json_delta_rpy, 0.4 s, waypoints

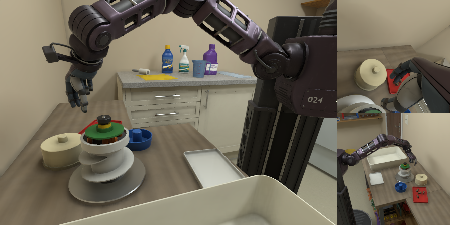R 295 -664 995, -1 0 -100, -56 -83 0, 41, tips 12 12 104, 20 66 105, 5 66 105, -8 33 55, -18 33 50. Base. Camera 680 -365 1139, -93 -16 -34, -18 98 4

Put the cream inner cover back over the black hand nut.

{"arm": {"position": {"x": -23.5, "y": -96.1, "z": -86.2}, "rotation": {"roll": -0.1, "pitch": -0.4, "yaw": 19.4}, "grip": 0.50, "thumb": {"thumb_x": -0.2, "thumb_y": -0.7, "thumb_z": 0.0}, "index": {"index_x": -0.1, "index_y": 0.2, "index_z": 0.0}, "middle": {"middle_x": 0.0, "middle_y": -0.2, "middle_z": 0.0}, "ring": {"ring_x": -0.1, "ring_y": 0.1, "ring_z": -0.5}, "little": {"little_x": 0.0, "little_y": -0.5, "little_z": 0.5}}, "base": {"forward": 0.1, "left": 0.1, "turn_left": 0.0}}
